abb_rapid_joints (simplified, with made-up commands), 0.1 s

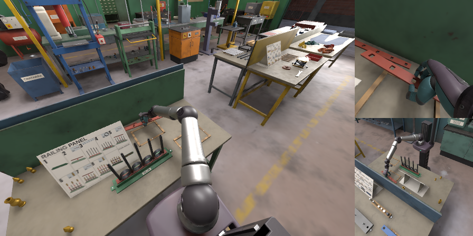R joints 28 83 43 51 -15 24 -19, 781 -18 62, -1 33 -94, 99 10 3, 11, tips 19 26 107, 17 66 108, 5 40 64, -10 43 56, -22 42 51. Torso joints 726. Base. Head -31 45. Camera 15 111 855, 60 -37 -71, -52 -86 0
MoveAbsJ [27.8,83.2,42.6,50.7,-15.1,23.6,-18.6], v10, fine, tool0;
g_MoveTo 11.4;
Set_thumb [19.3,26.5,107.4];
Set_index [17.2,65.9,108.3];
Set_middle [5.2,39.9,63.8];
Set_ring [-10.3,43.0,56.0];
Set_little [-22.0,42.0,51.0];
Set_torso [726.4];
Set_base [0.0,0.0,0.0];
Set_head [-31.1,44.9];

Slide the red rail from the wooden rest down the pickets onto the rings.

MoveAbsJ [30.7,78.1,44.2,56.5,-13.6,23.2,-17.3], v300, fine, tool0;
g_MoveTo 0.0;
Set_thumb [21.2,49.8,94.9];
Set_index [22.6,43.4,93.8];
Set_middle [5.2,39.8,63.8];
Set_ring [-10.4,43.3,55.9];
Set_little [-21.5,41.8,51.1];
Set_base [0.2,0.1,0.0];
Set_head [-31.0,45.0];
